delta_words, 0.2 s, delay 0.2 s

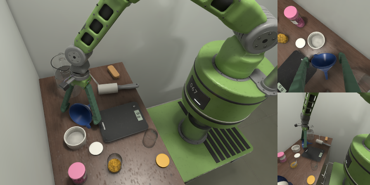R -181 781 473, -7 98 -20, -94 0 33, 140. Camera 836, 8 78 62, 99 -11 0

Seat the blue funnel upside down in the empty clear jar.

R right 0 tipaway 0 close 30
